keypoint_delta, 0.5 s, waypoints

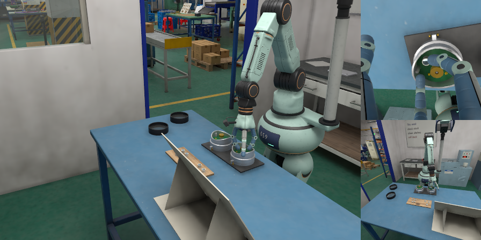R 266 656 1227, -3 98 -17, 17 17 97, 75, tips 0 -86 146, 18 11 148, -26 14 148. Base. Camera 749, 0 39 92, 100 0 0

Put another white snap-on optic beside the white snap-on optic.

R399485493575501512475499493t500501500i502501499m507497499 B500500500
